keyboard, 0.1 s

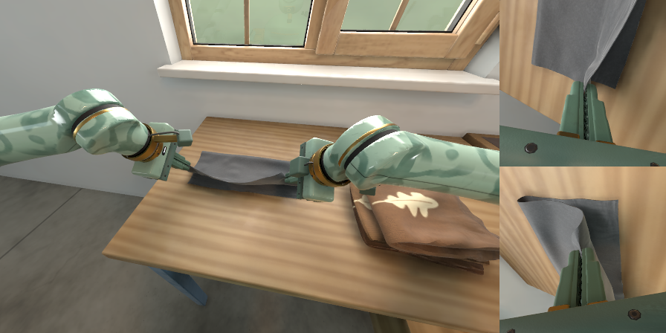R 100 297 276, -25 80 55, -14 53 -84, 2. L -171 295 320, 20 85 49, -16 52 -84, 2. Base. Head 12 43. Camera 1133, 0 68 73, 100 0 0

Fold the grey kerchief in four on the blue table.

R> f2 w1 x2 L> f2 x2
